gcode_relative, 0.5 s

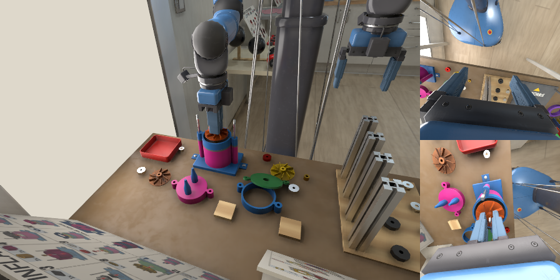R 368 -166 130, 0 -1 -100, -100 0 0, 15. L 213 171 215, 0 0 -100, 0 100 0, 94. Base. Camera 830 22 462, -73 -33 -60, -36 93 -8

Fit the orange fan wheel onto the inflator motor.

T1 G91 G1 X0.0 Y0.0 Z-12.8 A0.0 B0.0 C0.0 S11.1
